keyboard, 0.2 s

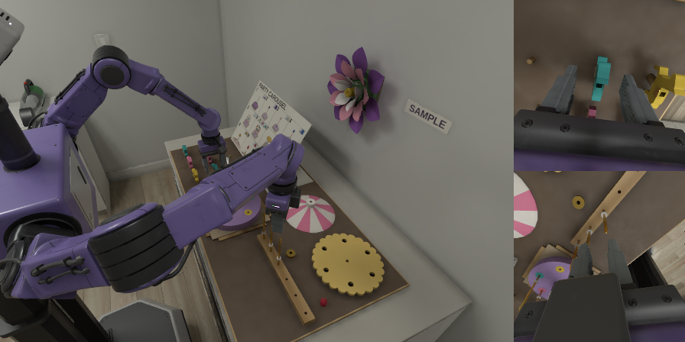R 52 563 491, 0 100 0, -28 1 -96, 24. L -171 703 902, 0 100 0, -92 0 -38, 57. Camera 755, 0 63 78, 100 1 0

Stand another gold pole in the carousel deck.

R> d2 f31 s6
